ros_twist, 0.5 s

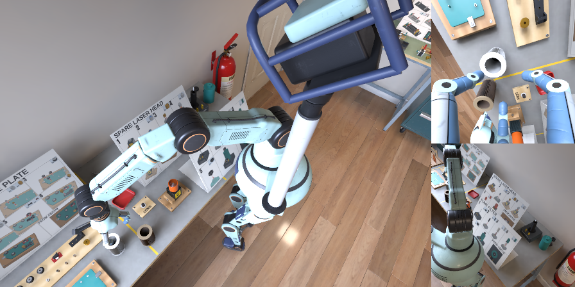R 466 454 145, -1 -1 -100, 36 -93 1, 75, tips 0 -46 146, 39 23 147, -40 23 146. Base. Camera 72 664 1121, 13 -58 -80, -95 -29 6

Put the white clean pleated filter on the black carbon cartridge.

twist: {linear: {x: 0.001, y: 0.061, z: -0.016}, angular: {x: 0.01, y: 0.00, z: -0.16}}
gripper: {position: 0.075}
thumb: {thumb_x: 0.000, thumb_y: 0.000, thumb_z: 0.000}
index: {index_x: 0.000, index_y: 0.000, index_z: 0.000}
middle: {middle_x: 0.000, middle_y: 0.000, middle_z: 0.000}
cmd_vel: {linear: {x: 0.000, y: 0.000}, angular: {z: 0.000}}
